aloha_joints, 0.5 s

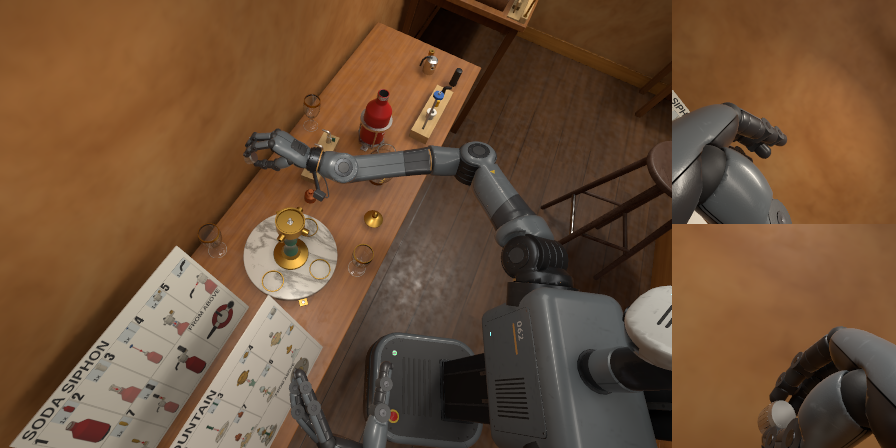R joints 22 77 -29 90 -40 -23 133, 716 -430 279, 85 1 -53, 52 -25 82, 19, tips 16 28 123, 25 64 125, 6 64 125, -14 43 56. L joints 31 49 7 130 -114 49 -76, 476 54 496, 20 -98 7, -98 -20 -2, 96, tips 17 13 122, 29 -106 123, 6 -107 125, -18 -107 121. Torso joints 606. Base. Camera 537 85 1012, -5 -44 -90, -99 -10 10
[0.542, 0.858, 0.117, 2.268, -1.986, 0.861, -1.334, 1.00, 0.017, 0.013, 0.122, 0.029, -0.106, 0.123, 0.006, -0.107, 0.125, -0.018, -0.107, 0.121, 0.378, 1.351, -0.505, 1.568, -0.704, -0.405, 2.315, 0.20, 0.016, 0.028, 0.123, 0.025, 0.064, 0.125, 0.006, 0.064, 0.125, -0.014, 0.043, 0.056, 0.606, 0.000, 0.000, 0.000]

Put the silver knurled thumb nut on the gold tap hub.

[0.543, 0.858, 0.116, 2.267, -1.987, 0.862, -1.333, 1.00, 0.017, 0.013, 0.122, 0.029, -0.106, 0.124, 0.006, -0.107, 0.125, -0.018, -0.107, 0.121, 0.807, 1.608, -0.824, 1.915, 0.364, -0.739, 1.702, 0.05, 0.018, 0.041, 0.120, 0.024, 0.057, 0.123, 0.006, 0.059, 0.123, -0.013, 0.043, 0.056, 0.606, 0.000, 0.000, 0.000]
